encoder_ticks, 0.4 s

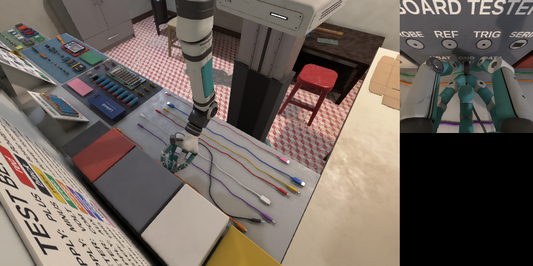R joints -11 81 107 4 -60 145, 589 90 45, 78 9 -61, -42 -65 -64, 20, tips 0 -28 147, 28 -9 147, 5 3 144, 12 -17 93, -6 -4 146. Torso joints 940. Base. Camera 717 393 669, -40 -44 -80, -72 70 -3
1920,2965,3269,2093,1364,3693,20,0,-28,147,28,-9,147,5,3,144,12,-17,93,-6,-4,146,940,0,0,2048

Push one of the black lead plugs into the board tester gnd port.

1920,2965,3270,2093,1364,3693,24,0,-29,147,28,-9,147,7,9,146,12,-17,94,-12,-3,146,940,0,0,2048
